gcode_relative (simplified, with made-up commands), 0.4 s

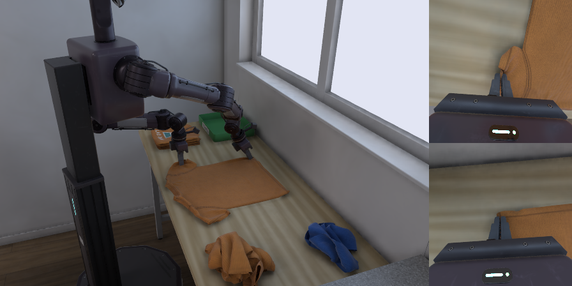R 639 -136 18, 45 -10 -89, -26 -97 -2, 2. L 340 12 24, 1 0 -100, -26 -97 0, 3. Base. Camera -424 -1306 892, 52 72 -45, 80 -59 -1

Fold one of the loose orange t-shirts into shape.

T1 G91 G1 X-3.2 Y-6.2 Z16.2 A5.3 B-1.2 C0.1 S1.1
T2 G91 G1 X-11.5 Y-17.0 Z43.1 A0.5 B-4.0 C0.3 S0.0
